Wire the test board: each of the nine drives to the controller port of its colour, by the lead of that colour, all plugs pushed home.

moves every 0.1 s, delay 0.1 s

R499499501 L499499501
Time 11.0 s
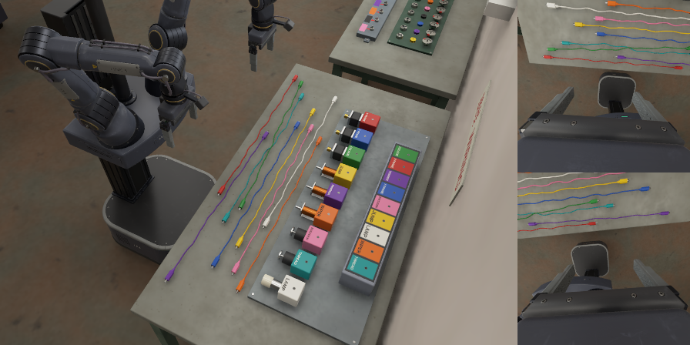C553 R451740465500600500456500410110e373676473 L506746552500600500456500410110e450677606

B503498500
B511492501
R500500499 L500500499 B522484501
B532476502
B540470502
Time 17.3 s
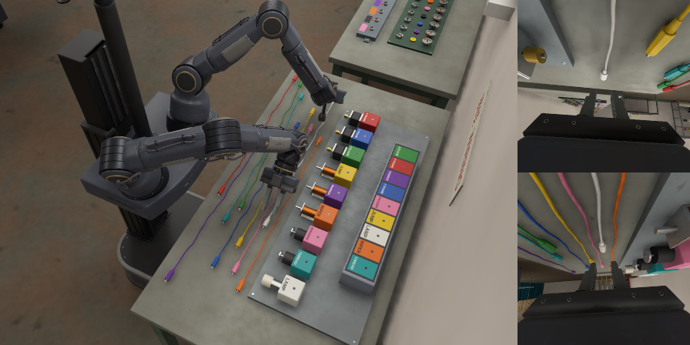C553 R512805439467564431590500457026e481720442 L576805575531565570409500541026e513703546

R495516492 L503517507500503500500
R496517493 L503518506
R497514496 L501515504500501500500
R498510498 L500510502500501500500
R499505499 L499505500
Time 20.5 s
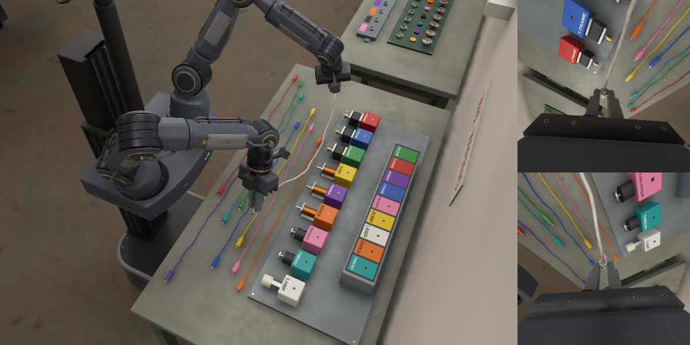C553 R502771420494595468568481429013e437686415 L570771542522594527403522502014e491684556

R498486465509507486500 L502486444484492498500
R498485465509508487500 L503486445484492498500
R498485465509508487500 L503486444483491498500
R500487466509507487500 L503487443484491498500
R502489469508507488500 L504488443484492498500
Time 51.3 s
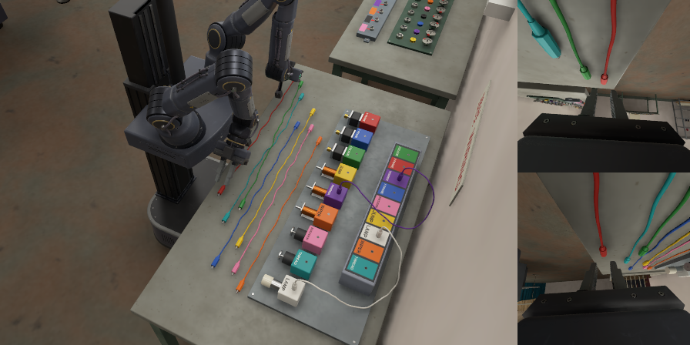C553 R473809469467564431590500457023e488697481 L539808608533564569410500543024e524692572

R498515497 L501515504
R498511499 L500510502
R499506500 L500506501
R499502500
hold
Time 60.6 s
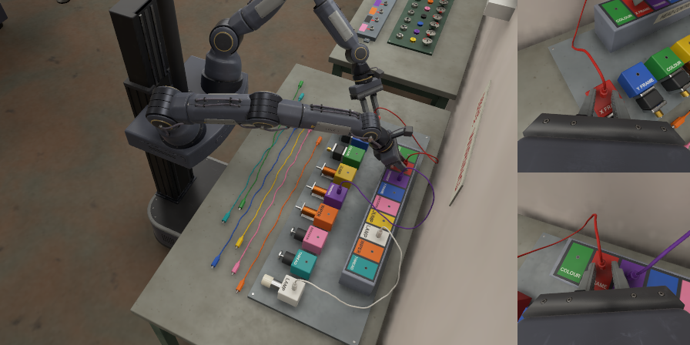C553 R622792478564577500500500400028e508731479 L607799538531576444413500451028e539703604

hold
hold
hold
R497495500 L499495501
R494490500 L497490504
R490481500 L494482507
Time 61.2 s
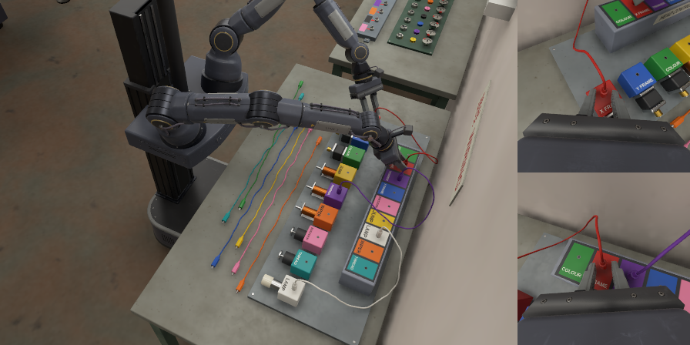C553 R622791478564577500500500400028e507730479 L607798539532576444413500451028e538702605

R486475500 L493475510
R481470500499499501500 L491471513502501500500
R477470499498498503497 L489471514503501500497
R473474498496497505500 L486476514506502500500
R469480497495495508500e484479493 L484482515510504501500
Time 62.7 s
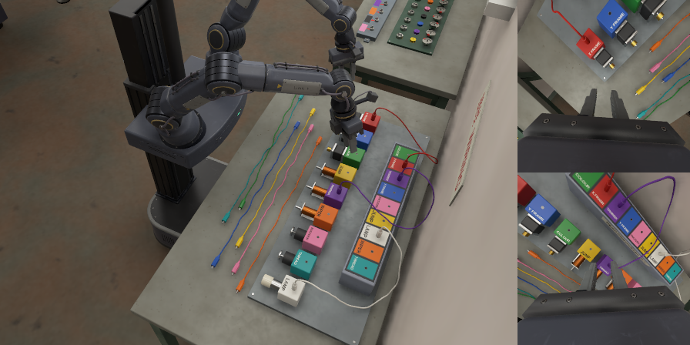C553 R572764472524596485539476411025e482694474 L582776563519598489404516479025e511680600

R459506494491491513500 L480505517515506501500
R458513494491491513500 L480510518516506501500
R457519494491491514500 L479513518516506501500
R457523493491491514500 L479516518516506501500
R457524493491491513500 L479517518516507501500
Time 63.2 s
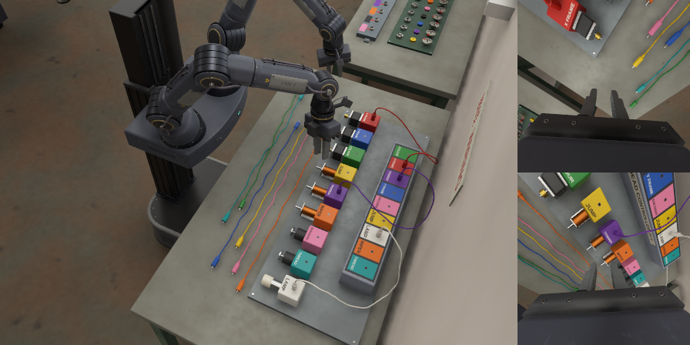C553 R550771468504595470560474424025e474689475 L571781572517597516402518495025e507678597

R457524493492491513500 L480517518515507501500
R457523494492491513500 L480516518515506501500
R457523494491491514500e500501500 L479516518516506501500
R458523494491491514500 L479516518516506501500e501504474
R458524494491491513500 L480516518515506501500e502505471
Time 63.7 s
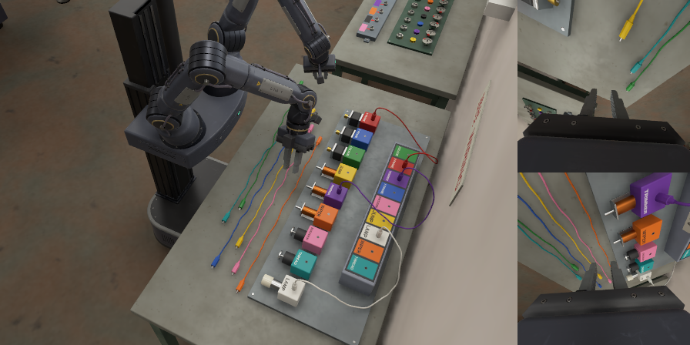C553 R527784464488588454577479440025e472687476 L561790582518589541402515512025e508678589

R458522494491491513500 L480515517515506501500
R458522494491491513500 L480515517515506501500
R458523493491491513500 L480515518516506501500
R460522494492492513500 L481514517515506501500
R463520495492492512500 L482513516514506501500
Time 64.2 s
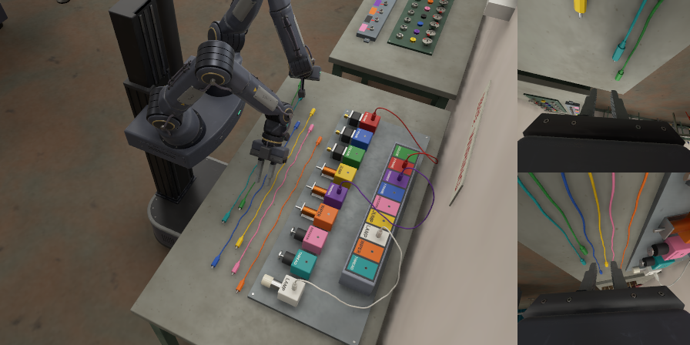C553 R505797460478574437590490457025e476688478 L550799591522575563404507526025e509682572

R469516495493493510500 L485511513511505501500
R477512497495495507500 L488508510508503501500
R485507498497498504500 L492505506505502501500
R493502500499499502500 L496502503503501500500
hold
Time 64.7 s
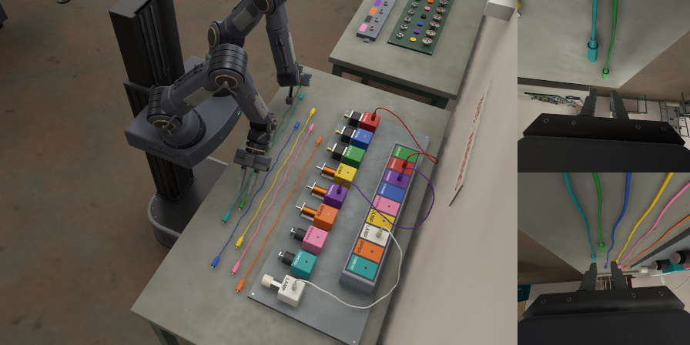C553 R492804458475564428594499467025e484694481 L544803596526564572406500534025e511689558

hold
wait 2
R500500500
hold
R500500501
hold
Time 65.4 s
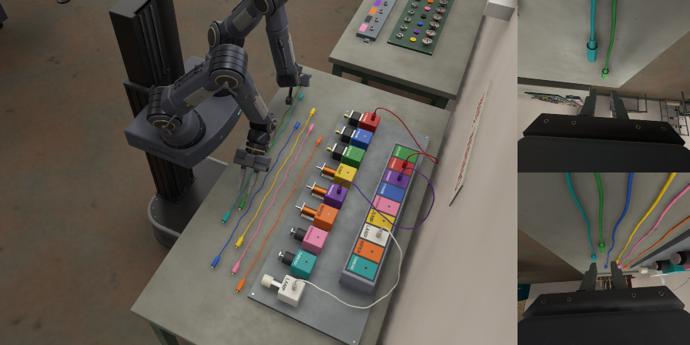C553 R492804458475564428594500467025e484694481 L544803596526564573406500534025e511690557

hold
hold
R498503498 L500504502
R497507496499501500500 L501509505
R496513492 L502515508499499500500
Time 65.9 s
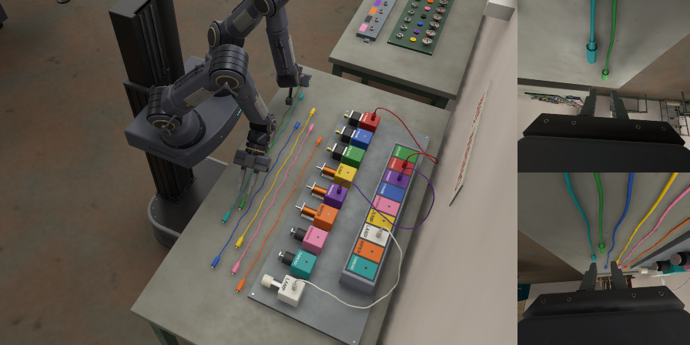C553 R492805457475564428594500467025e484694481 L544805597526564572406500534025e511690556

R495516490500501500500 L502519509
R495517492 L501519508
R497515496500501500500 L500516505
R498510499 L500511503500499500500
R499505500 L500506501
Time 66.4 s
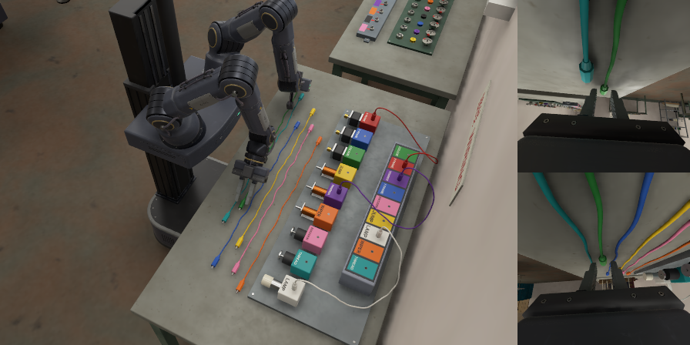C553 R490813454473564428593500464025e490700479 L545814600525564572406500533025e517699550

R500502500 L499502500
hold
hold
R499499501500500500475 L499499500500500500475
hold
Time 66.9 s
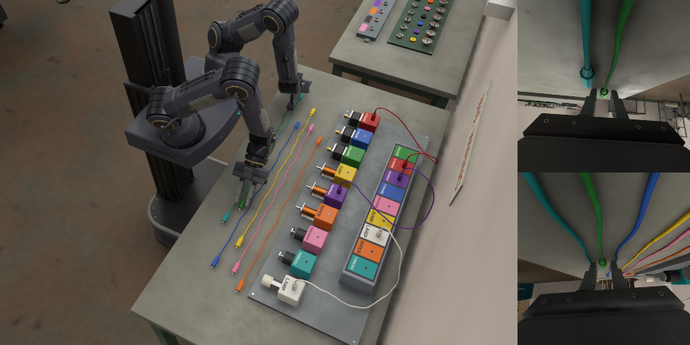C553 R491814453473564428593500464025e491702479 L545815600525564572405500532025e518701549

R499500501 L500500501
hold
hold
hold
hold
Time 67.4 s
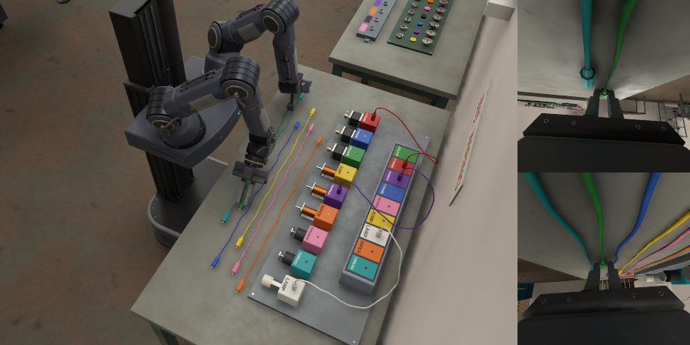C553 R490814453473564428593500465013e491702479 L545815601525564573405500532014e518701549

hold
R501495500501500499500 L500494499499500500500
R503488500502501498500 L502487497497499500500
R506476500503503496500 L504476496495498499500
R509466500504504494500 L506466494493496499500
R511458499505504493500 L507458492491495498500
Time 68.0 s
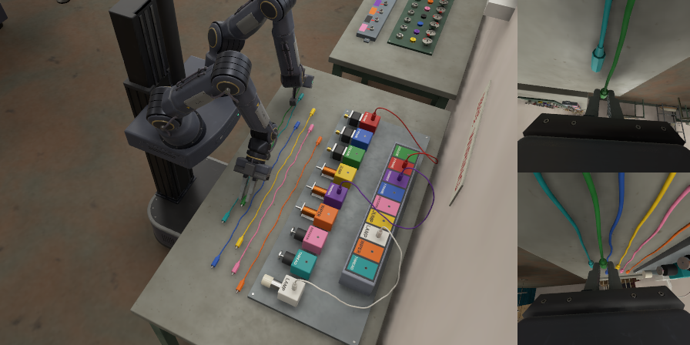C553 R493807453474568431592497462013e486696478 L547808599524568569405502530014e516694556

R513453499506505492500 L509452490490495498500
R514453499507506491500 L511451489490495498500
R516455499507506491500 L514454487489494498500
R517463500508506490500 L519462485488494498500
R518471501508507489500 L525470484487493498500
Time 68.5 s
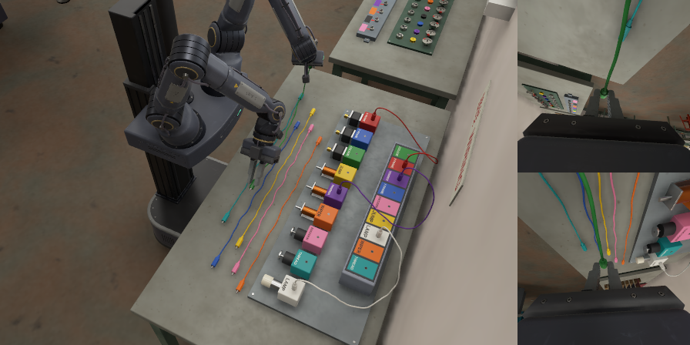C553 R501783453479580443587489452013e461682475 L554783593520580556402511519014e503676586

R520479502509508488500 L529478481485492497500
R521483503510508487500 L533483479484492497500
R521486504510508487500 L534486479484492497500
R522485504510508487500 L536485478483492497500
R521486504510508487500 L534486478483492497500
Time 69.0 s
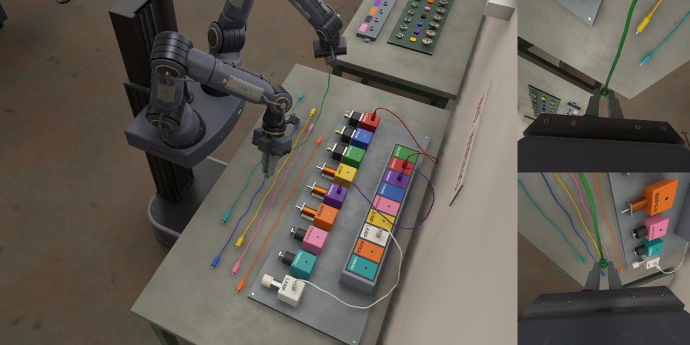C553 R512773455491592461575480437013e450679473 L571773582517592534402518500014e503676594

R521486503511509486500 L535486478483492497500
R522486503511508486500 L535485478483492496500
R523485503510508486500 L535484478483492496500
R522484504510508487500 L535485478483492497500
R522485504510508487500 L535485477483492497500
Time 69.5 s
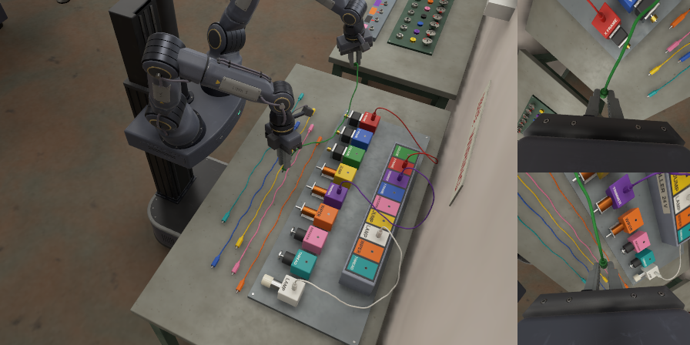C553 R525765457511597480559478422013e446678471 L591765570520598507405521478014e510679594

R525488508510508487500 L533487473484492497500
R527492512509507488500 L528490469485493497500e517511488
R532498518509507489500 L525494460486493497500e517512484
R534503524508506490500 L520498454488494497500
R538507530507505491500 L517502449489495498500
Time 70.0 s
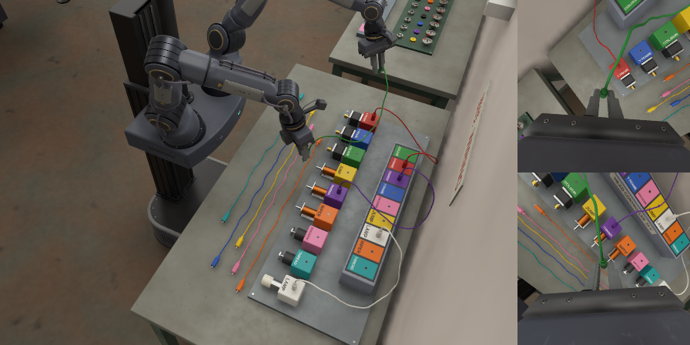C553 R540761463530595495542482411013e447679470 L607760553525595483410517460014e520685589

R539508532506505492500 L515503447490495498500
R539509532506505492500 L514503446490495498500
R538509532506505491500 L514503446490495498500
R539509532506505491500 L514503445489495498500
R539509532506505492500 L514503446490495498500
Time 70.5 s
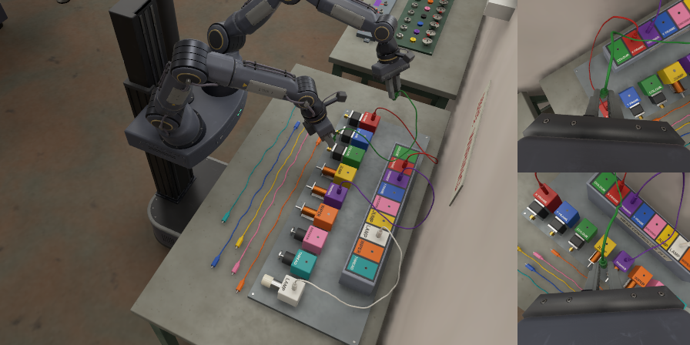C553 R561766481544590503531488406013e462683472 L617762524531590469415511449014e528694577

R539510532506505492500 L514503446490495498500
R536511530506504492500 L513505449490496498500
R532514526506504492500 L512510456490496498500
R525518518505504493500 L511515467492496498500
R517524510504503494500 L509522479493497498500
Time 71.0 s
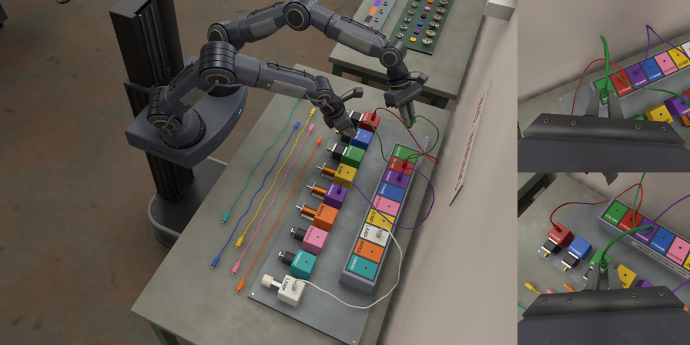C553 R581774496556582509522495403013e477689479 L625767497537582456420504440014e536708564

R510529503503503495500 L506527488494497498500
R506530500502502496500 L504529494495498499500
R504525499502502497500 L503525498497498499500
R502518499 L502519500498499500500
R500511499501501499500 L500510500498500500500
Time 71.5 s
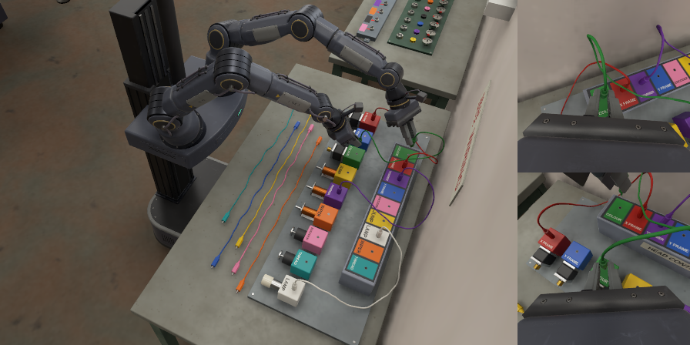C553 R586788498562578510517499401013e486696481 L629781492541577451423500436014e540716561

R499505499 L499504500
R499501500
hold
L499499501
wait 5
R499505500 L498505501500499499500
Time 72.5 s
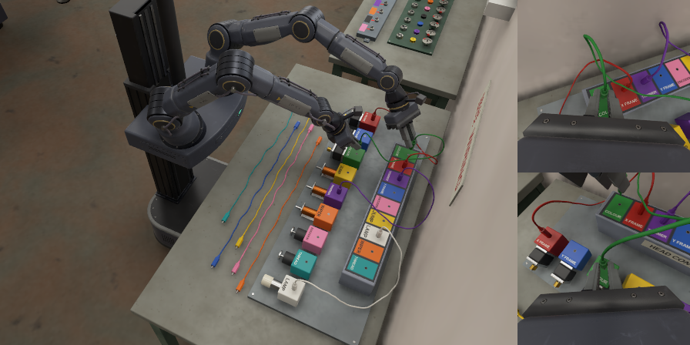C553 R587790498563577510516500401013e488697481 L629783492540577450423499437014e541718562

R498511500 L498512501
R498512500500499499500 L499513500
R499510500 L499511500501500500500
R500508500500500500500 L499507500
R499507500 L499506501
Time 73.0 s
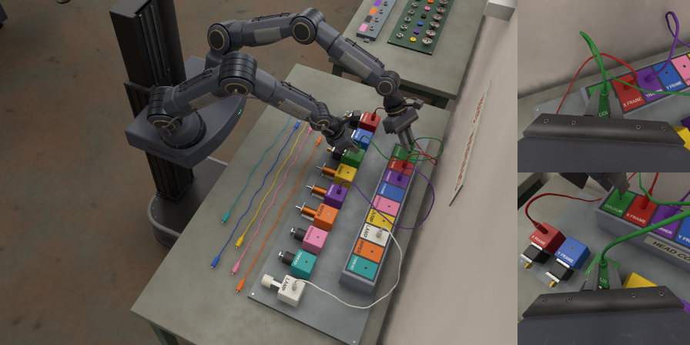C553 R587795498563577511517500402013e490700481 L629788492541577451423500436014e541719561

R499507500 L499507501
R499510500 L499511501
R499511500 L499514501
R499512500 L499516501
R499514500 L499517501
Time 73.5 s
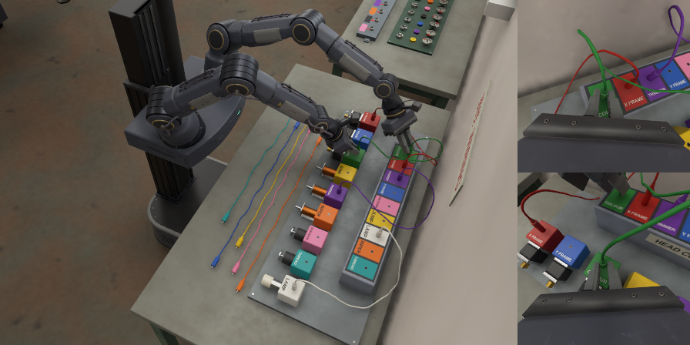C553 R587797498564576511517500401013e491701481 L629790492542576450423501436014e542720561

R499515500 L499518501
hold
hold
R498506500 L498508501
R498502500 L498502501
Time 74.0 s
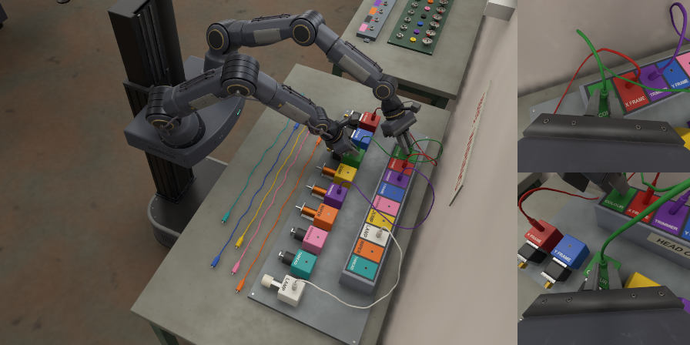C553 R587799498565575511517500401013e492702481 L629792492543575450423501436014e543721561

R498499500 L498499501
R498497500 L498497501
R498499500 L498499501
R499502500 L498501502
L498502502
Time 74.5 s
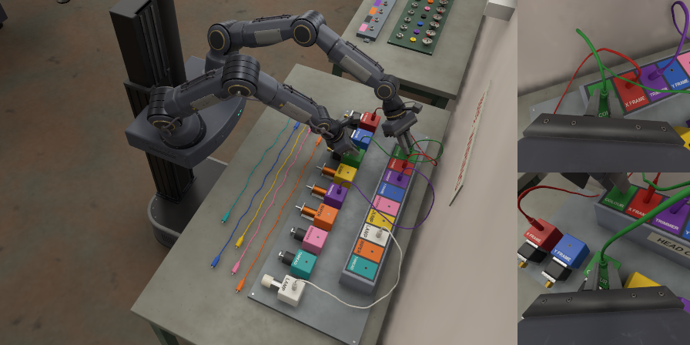C553 R587799498563577511517500401013e491701481 L629792491541577451423500436014e542721561

L498502501500500500500
hold
hold
R499499500500500500500
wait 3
R499500500500500500514 L498502502501500501514
R499501500 L498501502
hold
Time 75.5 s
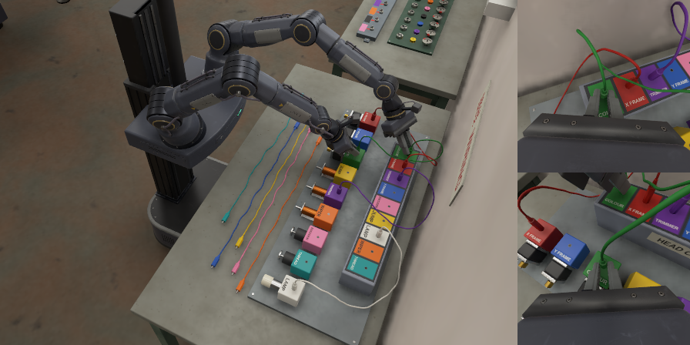C553 R587799498563577511517500401013e492701481 L629792491542576450423500436014e542721561

L499500501500500500500
hold
hold
R499501500
hold
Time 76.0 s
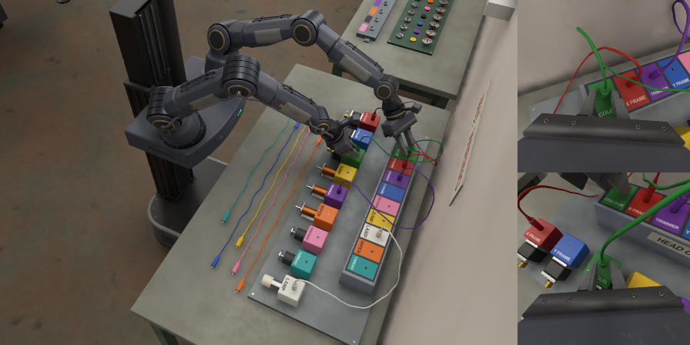C553 R587799498563577511517500401028e492701481 L629792492541576451423500436028e542721561

hold
hold
R497495500 L497495502
R494490500 L496489504
R490481500 L493480507
R487474498 L491474510
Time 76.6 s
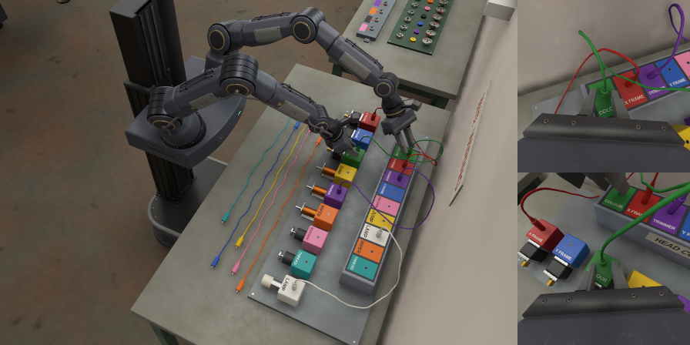C553 R585796497563577511517500401027e490700481 L628789493541576451423500436028e541719562

R482470495499499502500 L487470512502501500500
R477470492497498504500 L483469514504502500500
R473475486495497506500 L479473514508504501500
R469483481494495508500 L475479514511506502500
R466489475492494511500 L472485514514507502500
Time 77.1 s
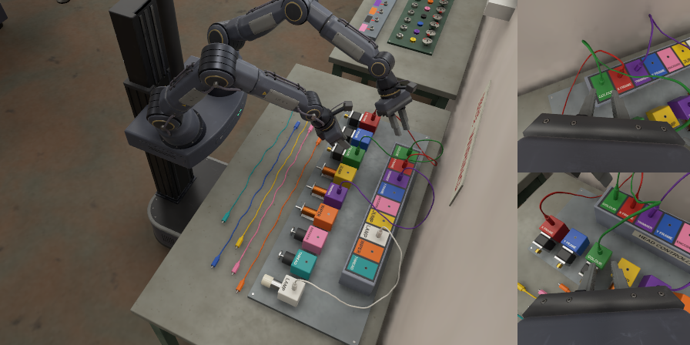C553 R574782492558581509521496402027e478690477 L620774500539581455420505440028e535705567

R464492472491493513500 L470488514516508502500
R463493471490492514500 L469489515517509502500
R463494471490492514500 L470489515517509502500
R463494472491493513500 L469489515517509502500
R462494471490493513500 L469488515517509502500
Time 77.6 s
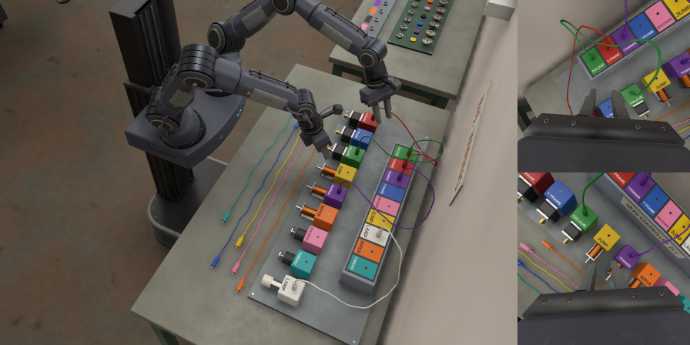C553 R555778476536593500536486408027e466686471 L604768507530592476412517456028e525695565

R463494471490493514500 L470490515517509502500
R463495470490493514500 L470492516517509502500
R463499470490493513500 L469499516517509502500
R461504469490492514500 L469505516517509502500
R461510469491492514500 L469514516516509502500
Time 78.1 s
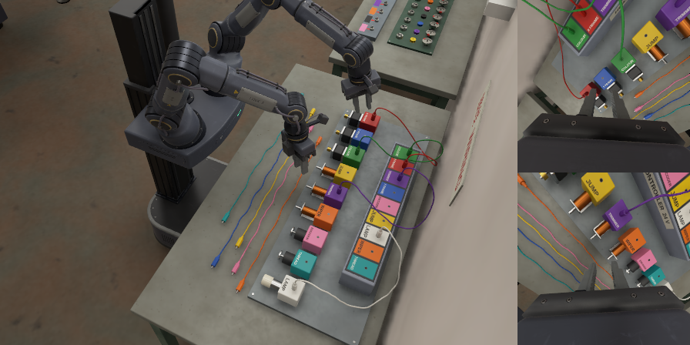C553 R535777459513598485553480418027e458683470 L587765515524597502405524479028e515689564

R461514469490493513500 L469521516517509502500
R461516469490493513500 L468524516517509502500e485500485
R461517468490493514500 L468525517517508502500
R460518467490493514500 L468525517517509502500
R461517468490492513500 L469525516516509502500
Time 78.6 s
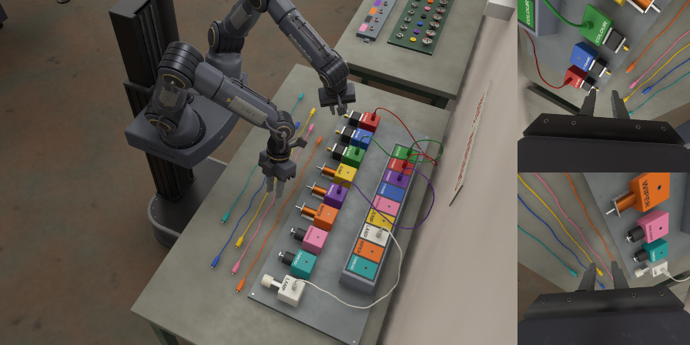C553 R514785441492594467569482430027e456683469 L570777523523593528403523503028e507688557

R461517468490492513500 L468525517516509502500
R461516469490493513500 L469524517517508502500
R462516469490493513500 L470524516517508502500
R462516469490493513500 L469525515516509502500
R461516468490492514500 L468525516516509502500
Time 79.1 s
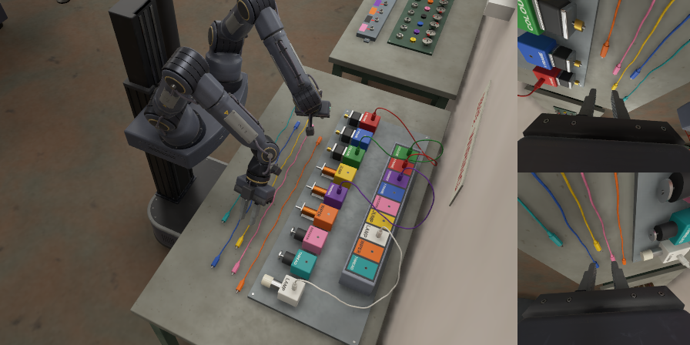C553 R493795423476582448582488444027e459685466 L553791531526581552404514525028e501691548

R463514469490493513500 L470523516516509502500
R467513473491493512500 L473521514515508502500
R472511477492494510500 L477517512512506501500
R479508483494496507500 L483512509509504501500
R487504491497498504500 L490507506505503501500e492509489
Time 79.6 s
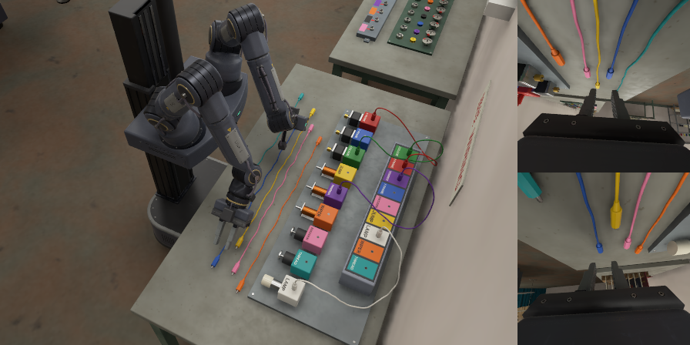C553 R477802408468568434589498455027e467691462 L540802537532567567409503540028e494699536

R494501497498499502500 L495504504e494505494
L498501502501500500500e499502498
R500499501
hold
hold
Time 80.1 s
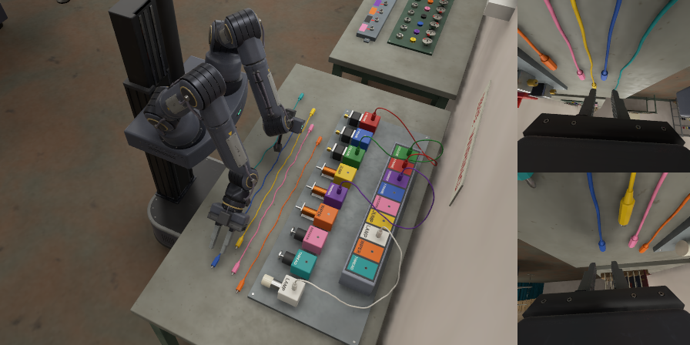C553 R474803405467564431590500457027e469693461 L537804539533564570410500543028e491701533

hold
hold
R500498502
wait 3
R498503499500500500496 L501503503499500500496
R497508497 L502508506
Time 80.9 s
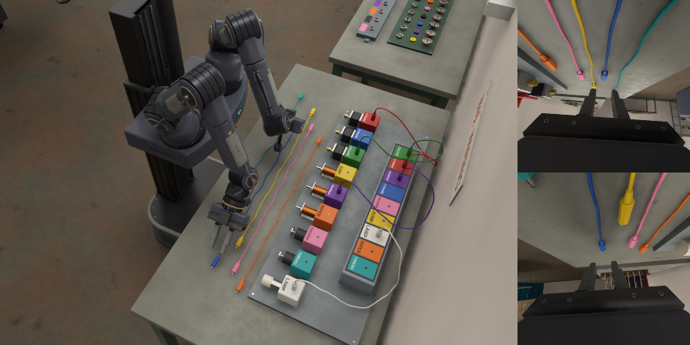C553 R474803405467564431590500457027e469693462 L537804539533564570410500543028e492701533

R496514495 L504514510
R496518493500499500500 L505518512500501500500
R497519494 L505518510
R498516497 L503516507
R498511499 L501512504
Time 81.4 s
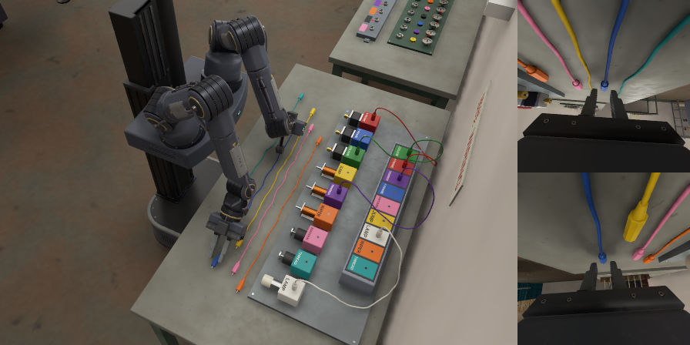C553 R472812402467564431591500458023e474699458 L539812543533564569410500543024e494705530

R499506501 L499506502
L499502501
hold
hold
R500499501500500500476 L500500501500500500476
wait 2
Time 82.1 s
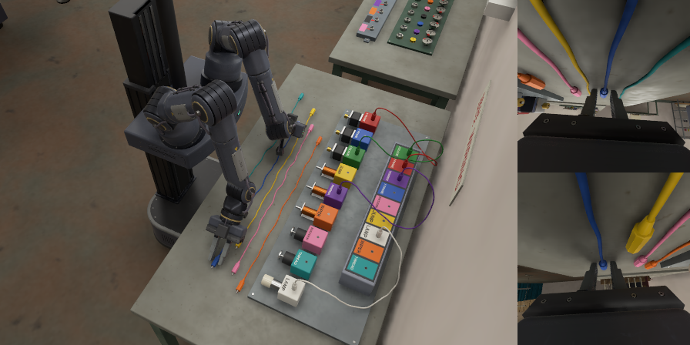C553 R472815401468564431591500458023e476702456 L540815544533564569410500543024e495708529

hold
hold
hold
hold
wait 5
R501493501501501499500 L501494500498499500500
